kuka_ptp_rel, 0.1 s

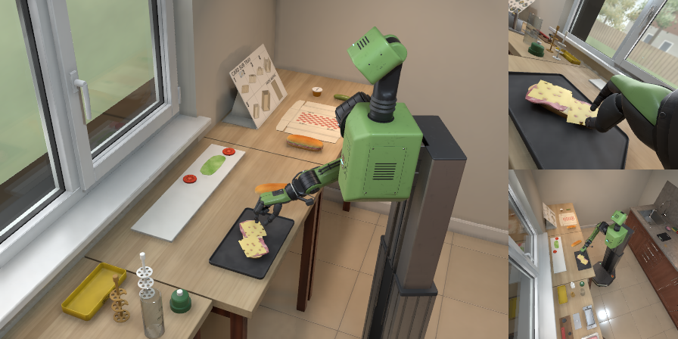R joints -41 35 117 -15 37, 333 -263 58, 37 12 -92, 93 4 38, 7, tips 15 31 124, 15 63 125, 6 44 74, -10 40 66. Torso joints 855. Base. Camera 443 1264 1281, -4 -84 -55, -100 4 2

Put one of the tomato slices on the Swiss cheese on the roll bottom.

PTP_REL {A1 -1.36, A2 3.70, A3 0.01, A4 3.03, A5 5.56}
GRIP(8.8)
